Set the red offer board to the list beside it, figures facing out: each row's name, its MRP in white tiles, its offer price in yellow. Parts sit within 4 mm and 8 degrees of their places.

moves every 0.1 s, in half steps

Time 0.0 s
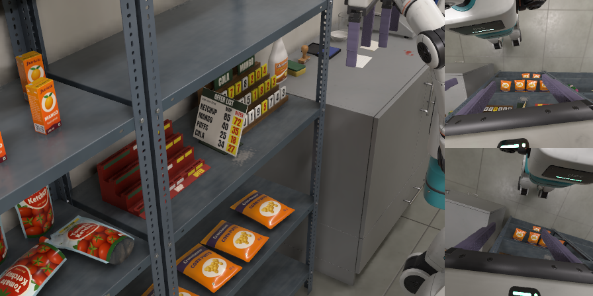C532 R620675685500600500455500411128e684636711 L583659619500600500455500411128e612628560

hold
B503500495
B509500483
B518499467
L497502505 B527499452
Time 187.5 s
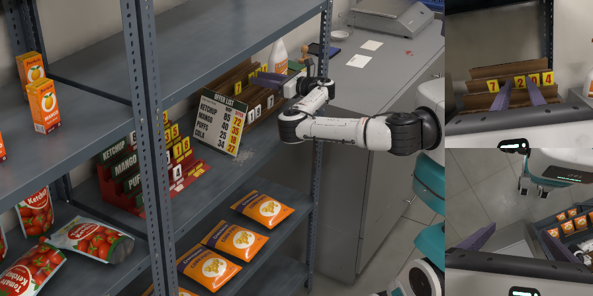C532 R678675692500600500407500464128e743636668 L522729737419508558558500581040e544717630

L479500522
L485498512
L493500504
L498500500
hold
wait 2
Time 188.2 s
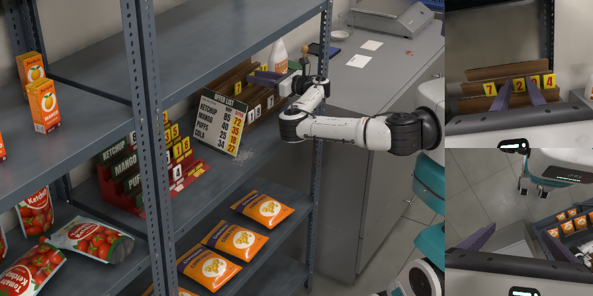C532 R678675692500600500407500464128e743636668 L520729740419508559559500581040e545717631

hold
L498500500
hold
hold
L498500500500498500480
hold
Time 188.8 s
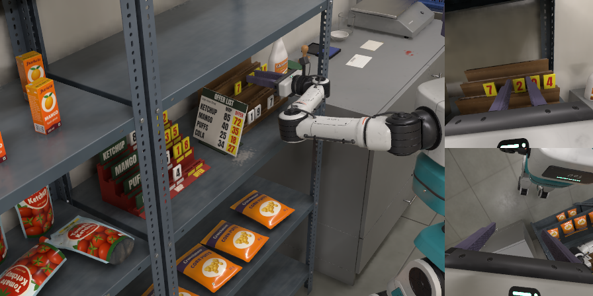C532 R678675692500600500407500464128e743636668 L520729740419508558559500581040e545717631

hold
hold
L498500500
hold
L500498500
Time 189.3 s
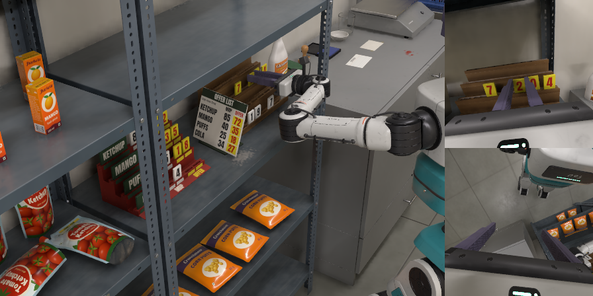C532 R678675692500600500407500464128e743636668 L520729740419508558558500581031e545717632

L500482500
L500462500
L509462494
L519472485
L515478471e488484485
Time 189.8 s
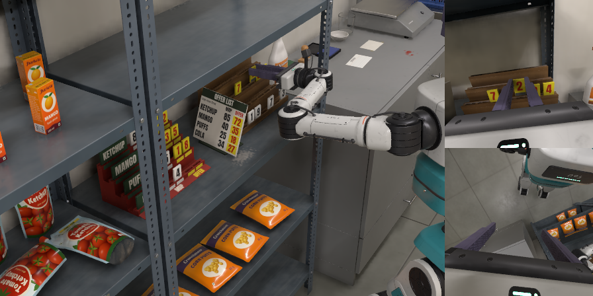C532 R678675692500600500407500464128e743636668 L522721738419508558558500581031e544714631

L508478459
L490476443498500500500
L472472429
L463468419498500500500
L460466415499500502500
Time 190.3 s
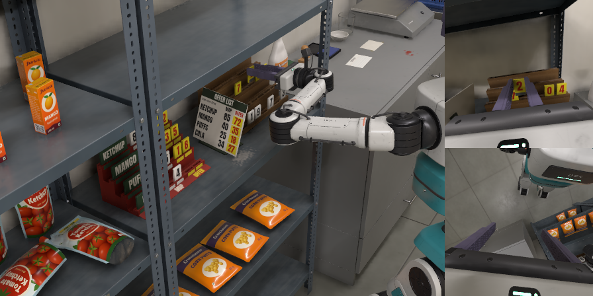C532 R678675692500600500407500464128e744636668 L518714721419509558559501581031e536710616

L459464413499500502500
L459464411496498501500
L457464412496498501500
L457468412
L459472409499500502500
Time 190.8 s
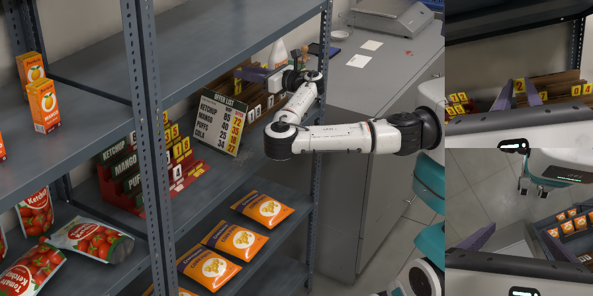C532 R678675692500600500407500464128e744636668 L506704697419509558559504581031e531704589

L459476409499500502500
L456482408
L456488408498500500500
L458500407496500501500
L459512409497498503500e546490398
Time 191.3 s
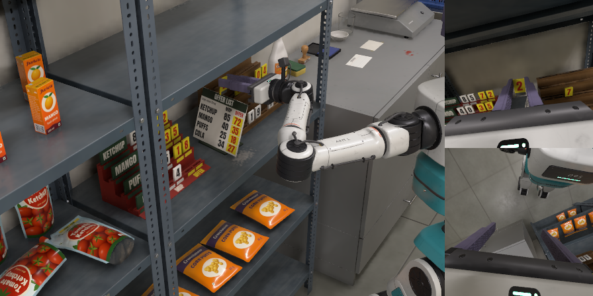C532 R678675692500600500407500464128e744636668 L494700671419509558559506581031e538699557

L459530413e551494409
L460544417498500500500
L464558424498500500500
L468568430498500500500
L469574436
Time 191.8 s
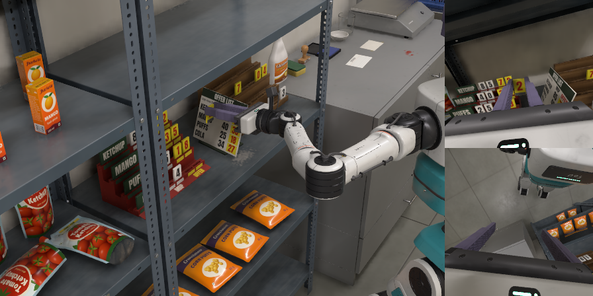C532 R678675692500600500407500464128e743636668 L485712651419508558558508581031e552697537

L472578437498500500500e534516464
L472578437498498500500
L471574441498498500500
L474566453
L476554469498500500500
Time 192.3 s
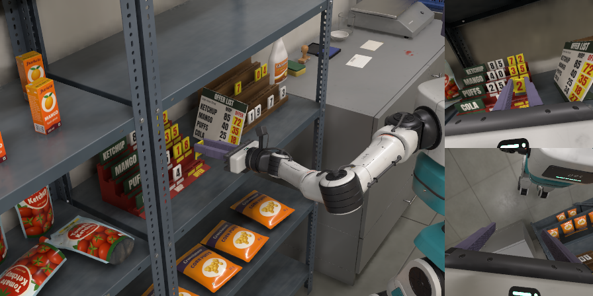C532 R678675692500600500407500464128e744636668 L476734633418508557558510581031e560703530

L472538488
L472526505e488518509
L483512506e492516508
L495502503e497504503
L500500500e497496503
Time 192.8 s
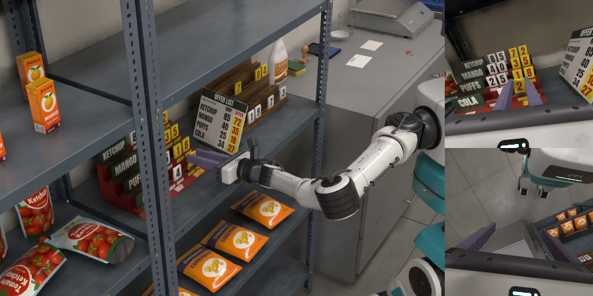C532 R678675692500600500407500464128e744636668 L471740632418509557558511581031e558707531

hold
hold
L493502504500502500500
L487506507500502502500
L488508509
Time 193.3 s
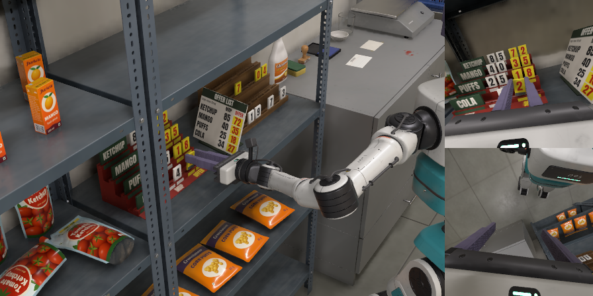C532 R678675692500600500407500464128e743636668 L469741633419508558559511580031e557707532

L491508506
L495510503
L498514500
L502510501
L503504503501500498500
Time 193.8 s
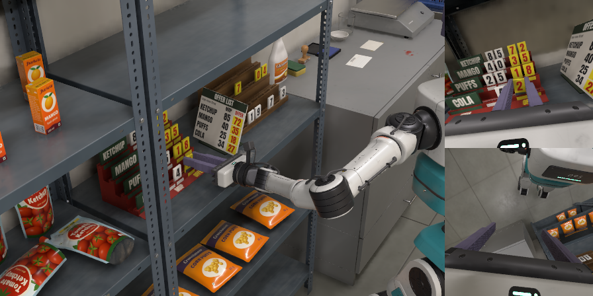C532 R678675692500600500407500464128e743636668 L468744634419508558558511580031e555708534

L500504500510500491500
L497508497517502487500
L497510495513500493500
L499510496
hold
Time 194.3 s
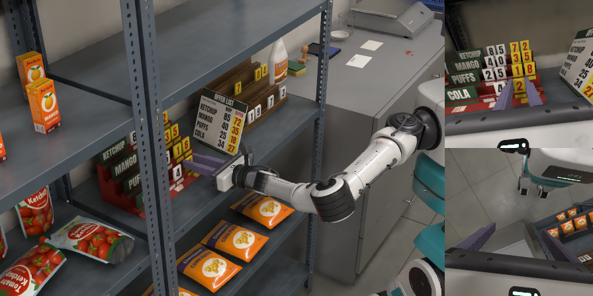C532 R678675692500600500407500464128e743636668 L468746633419508559559500581031e556710534

hold
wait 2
L500502498500500500510
L500502498500500500509
hold
hold
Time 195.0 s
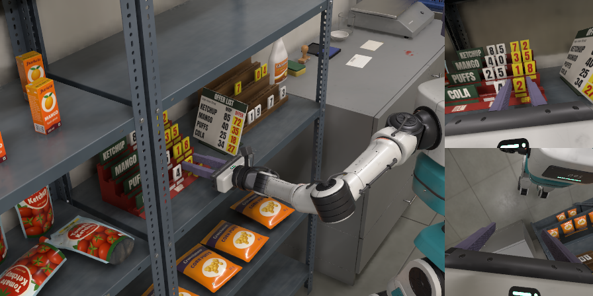C532 R678675692500600500407500464128e743636668 L468746633419508559559500581040e556711534

L502498500
L510494498
L520486497
L520470507
L519454524
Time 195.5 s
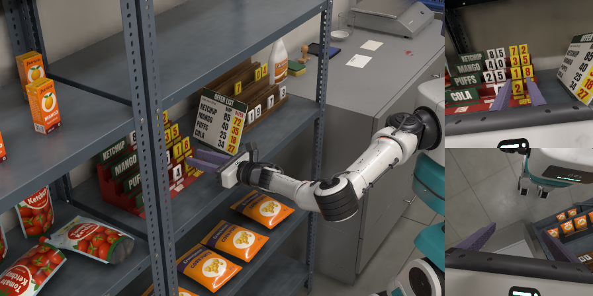C532 R678675692500600500407500464128e743636668 L472741634419508559559500581040e557708532

L520436540
L522422548e485474512
L525416551
L526416555
L530424561
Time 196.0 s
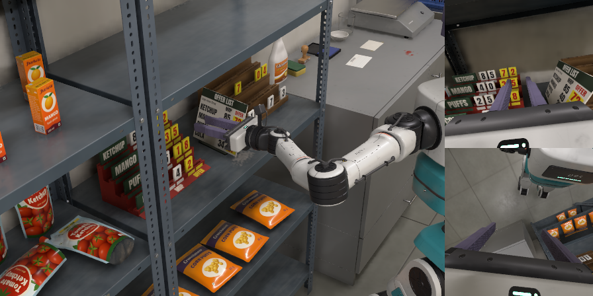C532 R678675692500600500407500464128e743636668 L478719648419508559559500581040e553700536

L533432566
L539446573
L545460579
L548476585500500500500
L551488588
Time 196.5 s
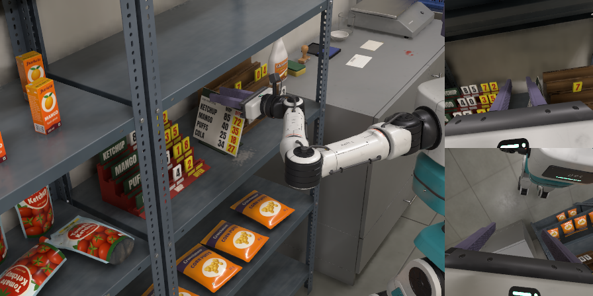C532 R678675692500600500407500464128e743636668 L491708669419508559559500581040e541700552

L551496588
L551502588
L549510589
L545520588e478508609
L541532587e490510606
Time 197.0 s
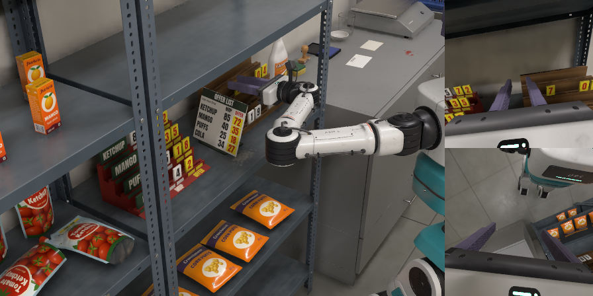C532 R678675692500600500407500464128e743636668 L504711694419508558559500581040e531703582

L536540586
L531554581500500498500
L526558578
L522554569
L514548556
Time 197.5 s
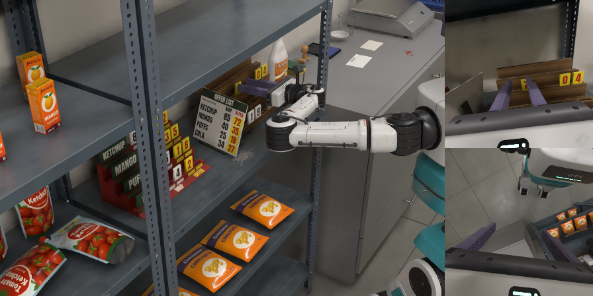C532 R678675692500600500407500464128e743636668 L512725715419509558558500581040e533709607

L499532544
L484516535
L480506526
L479502516
L487500507
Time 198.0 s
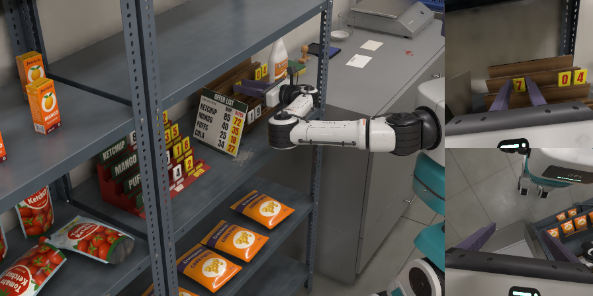C532 R678675692500600500407500464128e743636668 L507729723419509558558500581040e536712614

hold
hold
L500500500500500500480
L500500500
hold
hold
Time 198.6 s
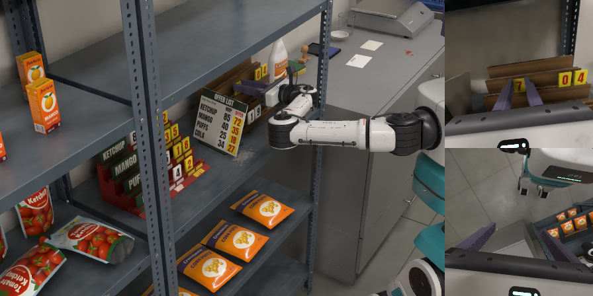C532 R678675692500600500407500464128e743636668 L507729723419509558559500581031e535712614

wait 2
L500496500
L500478500
L502462500
L512462491
L520470481
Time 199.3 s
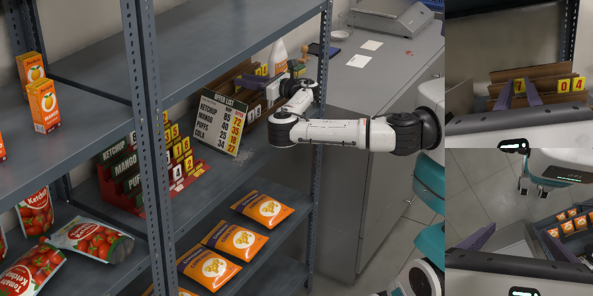C532 R678675692500600500407500464128e743636668 L508723722419509558559500581031e535709613

L514472467e493482479
L504470451502500500500
L490460435
L474450420502498500500
L468448413503498497500
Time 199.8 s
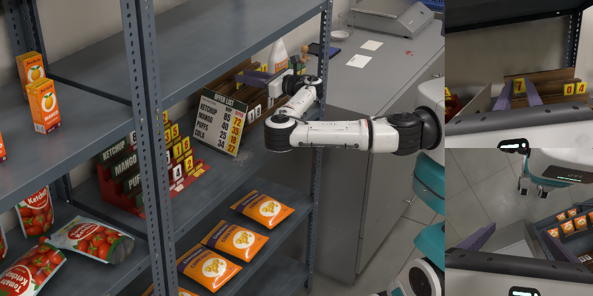C532 R678675692500600500407500464128e744636668 L508712707419509558559499581031e532705599

L467448411
L464456408501500498500
L461462405504500499500
L461472403504500499500
L460484401503500497500
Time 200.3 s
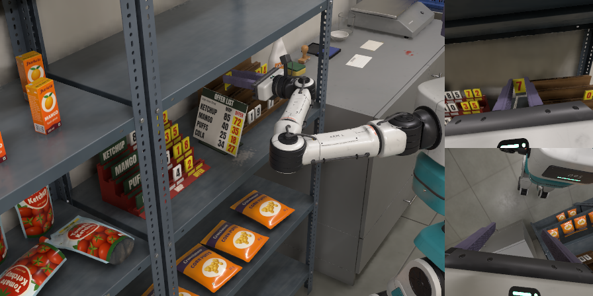C532 R678675692500600500407500464128e744636668 L498701681420508559559495581031e534701568

L460502401503500497500
L461522403e554500394
L463544410502500500500e557504407
L465562420503500497500e555502424
L472578431e547502441
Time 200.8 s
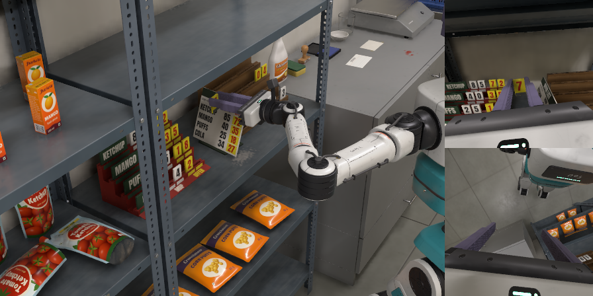C532 R678675692500600500407500464128e743636668 L487709655420508559559491581031e549701540

Re500500502 L474586438501498498500e539510457
L475588442
L478590446501500498500
L480580453
L479566466e514528490
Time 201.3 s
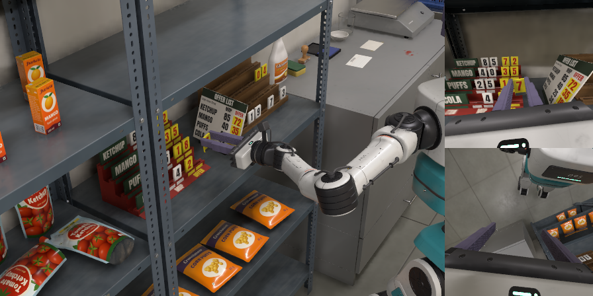C532 R678675692500600500407500464128e744636668 L481733640420508559558489581031e557705532

L474548488
L472530505
L481516507
hold
hold
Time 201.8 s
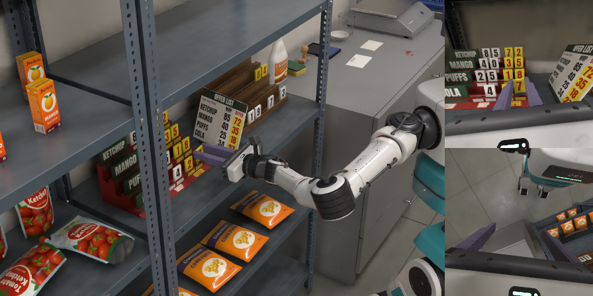C532 R678675692500600500407500464128e744636668 L476741639420509559558489581031e556709533

hold
L493502506
L486504510502500500500
L486506510
L491506506
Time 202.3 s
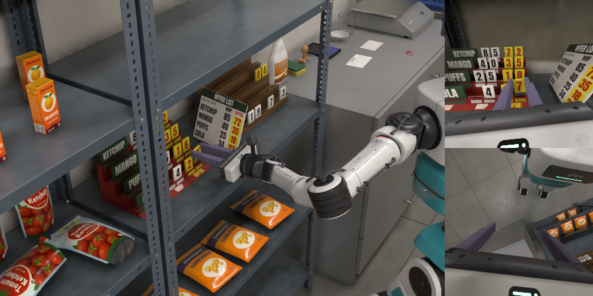C532 R678675692500600500407500464128e744636668 L474741640420509559558489581031e554709535

L497510503
L498514500
L498510499
L497506497498500500500
L500506500489500507500
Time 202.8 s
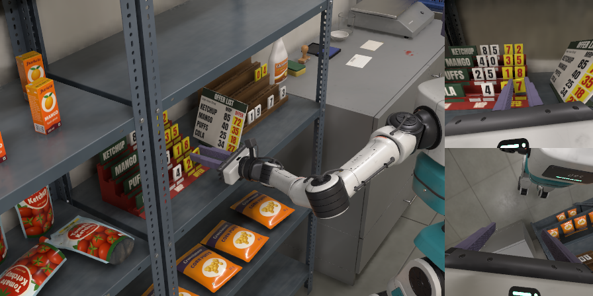C532 R678675692500600500407500464128e744636668 L473744640420508559558489581031e553709536

L503508503483500513500
L503510505488500509500
L503510503
hold
hold
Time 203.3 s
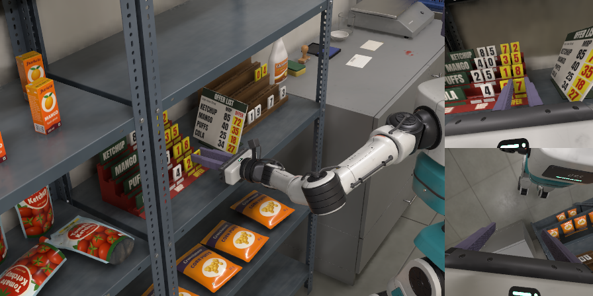C532 R678675692500600500407500464128e744636668 L473745641419508558558499581031e551708538

L500502500
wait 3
L500502500500500500510
L500502500500500500509
hold
hold
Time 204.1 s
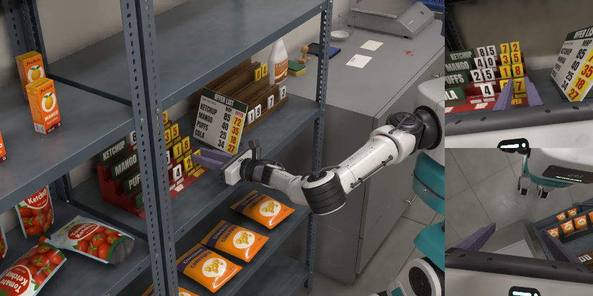C532 R678675692500600500407500464128e744636668 L474746641419508558559499581039e551708538

hold
hold
L506496499
L517490494
L525476500
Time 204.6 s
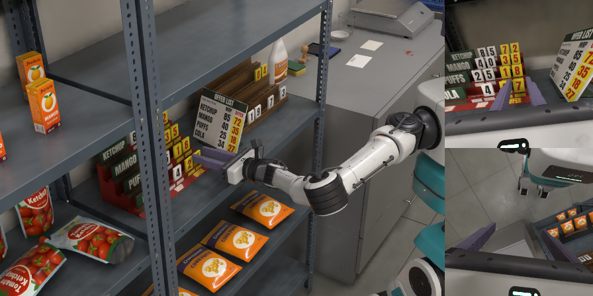C532 R678675692500600500407500464128e744636668 L476744640419508558558499581040e552708537

L524454514e506492492
L524432529498502500500e501488498
L526416539e495482503
L532408544e488480509
L534406545e483486515
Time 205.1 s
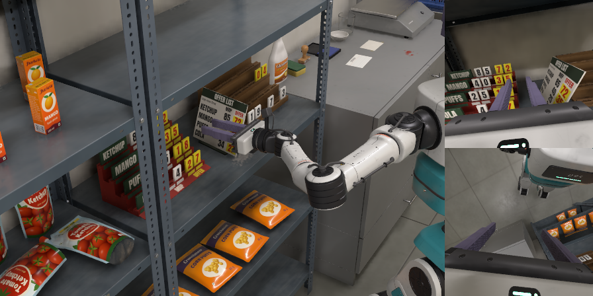C532 R678675692500600500407500464128e744636668 L484723650420509559559500581040e552704537

L537412550500502500500
L542422560
L548438568500502500500
L556456576500504500500
L560478584
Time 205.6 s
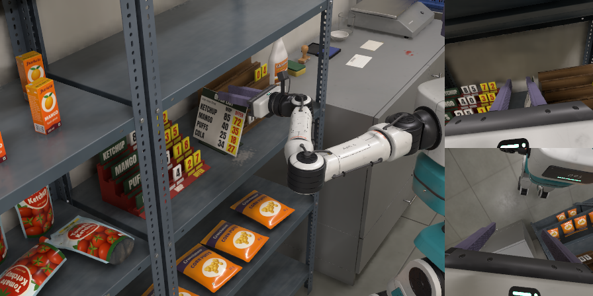C532 R678675692500600500407500464128e743636668 L497706668421509561561500579040e542702550

L563498587498502499500
L563514587494502493500
L561524588490504486500
Re500500502 L561536586485504481500e478490615
L560544582480502478500
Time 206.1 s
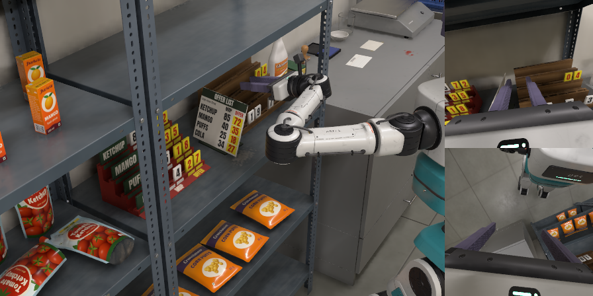C532 R678675692500600500407500464128e743636668 L515712692425524561563501577040e532701581

L558550582479502474500
L557556580479502472500
L559556578476504471500
L559554578476504471500
L559554580478504470500
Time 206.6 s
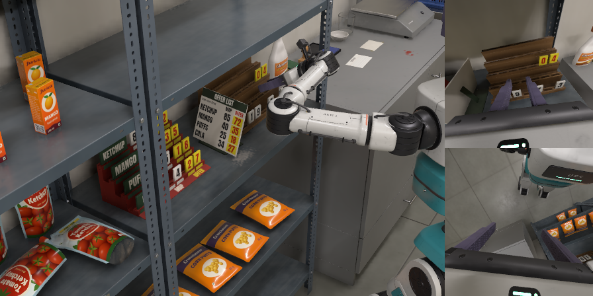C532 R678675692500600500407500464128e744636668 L531727714437556553565501576040e534698612

L561554577478502470500
L556550573479502474500
L545542565482504478500
L523528558488504485500e535492555
L497516552494502491500e529492542
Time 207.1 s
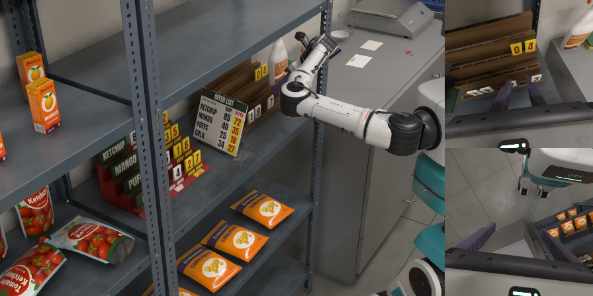C532 R678675692500600500407500464128e743636668 L542739733451576543566501575040e545698634

L486506551
L494502551
L510500549
L521504544
L523514533
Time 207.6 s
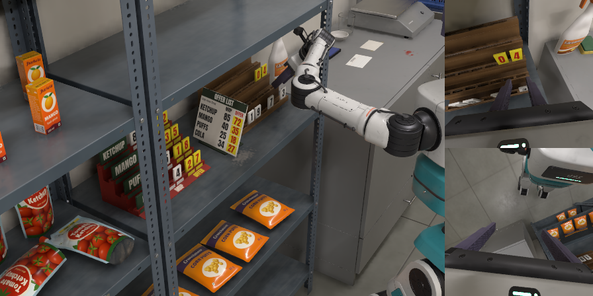C532 R678675692500600500407500464128e743637668 L545740746452577543567500575040e554697645

L513528519
L504536507
L500538502
L500528502
L500512500
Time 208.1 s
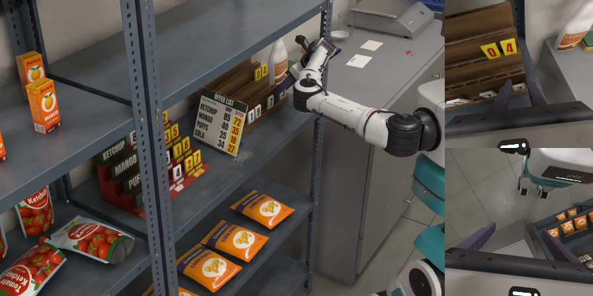C532 R678675692500600500407500464128e743637668 L546749748452576543567500575040e556702647

hold
hold
hold
L500500500500500498480
hold
hold
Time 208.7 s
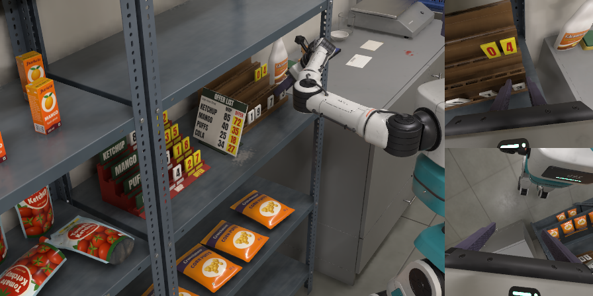C532 R678675692500600500407500464128e743637668 L546749747452577543567500574040e556702647

hold
hold
hold
L500490500
L500470500
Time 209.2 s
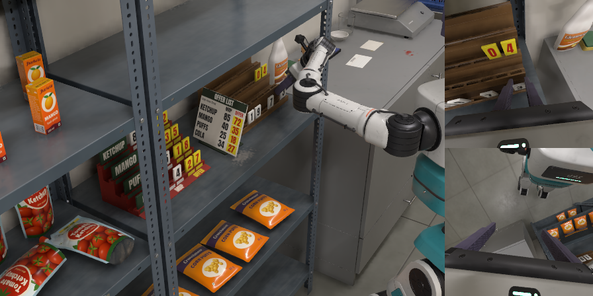C532 R678675692500600500407500464128e743637668 L546747747452577543567500574031e556701647

L497456495
L488452486502500500500
L475456473505500497500
L454458458507500494500
L442466451509500494500
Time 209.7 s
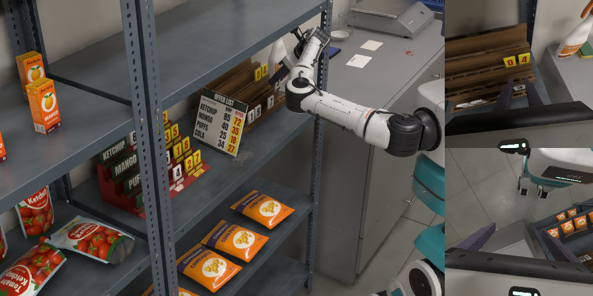C532 R678675692500600500407500464128e743637668 L538734740454576547567494574031e549697640

L438482452509500494500
L446498466505500495500e467498453
L456506488503500497500
L471506501
L488506501
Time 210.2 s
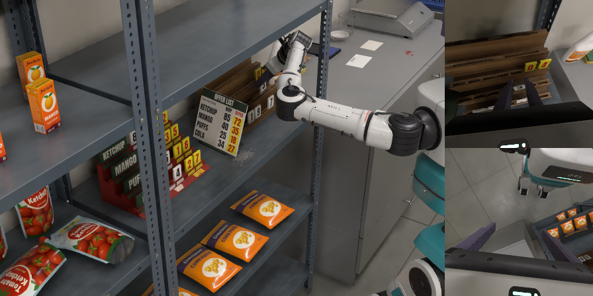C532 R678675692500600500407500464128e743636668 L527734735457575550567489574031e542698629

hold
hold
L499504502
L495508505500498500500
L493508506
L493508504
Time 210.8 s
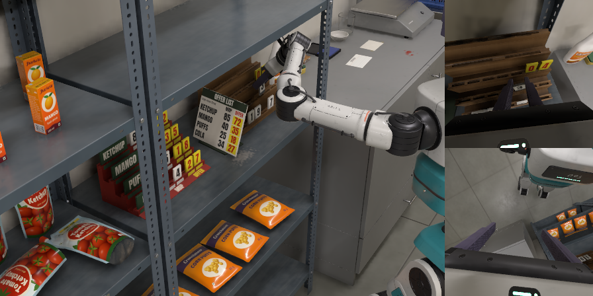C532 R678675692500600500407500464128e743636668 L526735736457575549566489574031e542698630

L494510501
L498514500
L498510499
L497506497500500502500
L500506500492500508500
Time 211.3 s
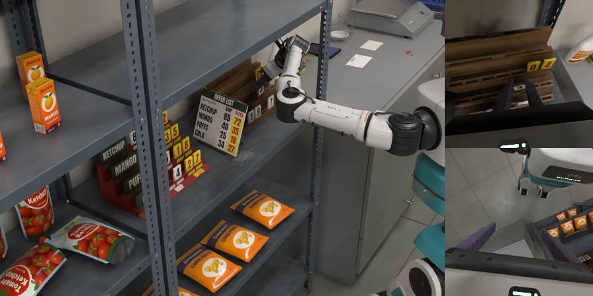C532 R678675692500600500407500464128e743636668 L525738735456575549566490574031e542699629

L501508504483500513500
L501508504486500510500
L501508504
hold
hold
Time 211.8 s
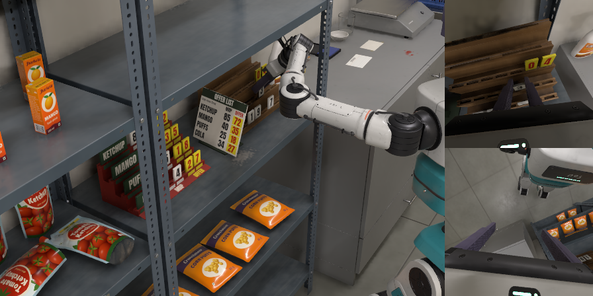C532 R678675692500600500407500464128e743636668 L525740736452576543566500575031e545699634

hold
L500502500500500500510
L500502500500500500509
hold
hold
hold
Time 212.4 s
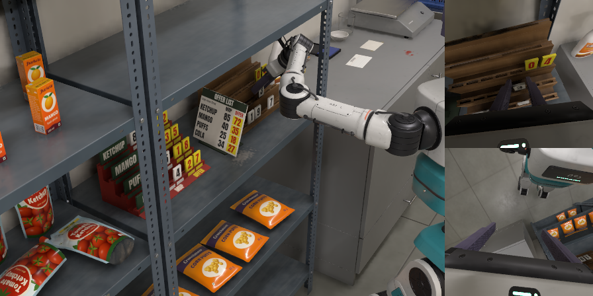C532 R678675692500600500407500464128e743636668 L525740736452576543566500575040e545699634

hold
hold
L500498500505500505500
L500498500511498512500
L501498498515496519500
L503496495519496524500
